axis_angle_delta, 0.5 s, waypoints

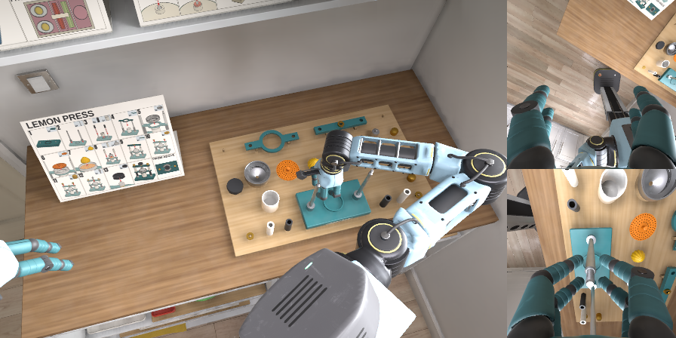R 291 -382 1046, 0 0 -100, 86 -51 0, 21, tips 18 -19 131, 19 19 131, -19 18 131, -19 -19 131. L 412 260 1467, 0 0 -100, 0 -100 0, 112, tips 19 66 131, 19 -66 131, -19 -66 131, -19 66 131. Base. Camera 98 81 2047, 33 -32 -89, -69 -72 0

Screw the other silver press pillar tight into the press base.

right position: 1.5 -0.2 0.0; rotation: 0.00 0.00 1.00 49.2; gripper: 0.5; thumb: 0.0 0.8 0.0; index: 0.0 -0.9 -0.1; middle: 0.0 -0.9 -0.1; ring: 0.0 0.9 -0.1
left position: 0.0 0.0 0.0
base: 0.0 0.0 0.0
